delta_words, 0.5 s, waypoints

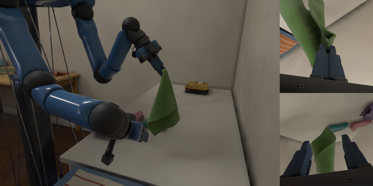R -5 313 582, 29 58 76, -93 1 36, 57. L 94 138 810, 59 78 -22, 76 -44 47, 5. Base. Camera 1287, 1 28 96, 100 -2 0

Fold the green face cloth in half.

R right 1 up 8 away 9 tipright 1 close 1 L left 4 away 1 tipnear 11 ccw 15 tipleft 4 close 5 B500500500
